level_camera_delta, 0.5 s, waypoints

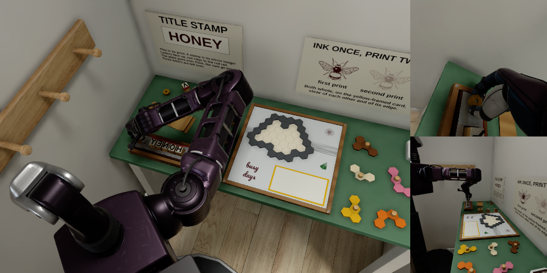R -320 940 611, 0 100 0, -73 0 68, 18, tips 10 23 104, 21 51 105, 6 55 106, -8 36 47, -18 35 43. Base. Camera 980, -9 84 54, 99 10 0

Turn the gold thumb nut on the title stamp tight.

R502499500500464499509t500494500i500505500m500506500r500500500l500500500
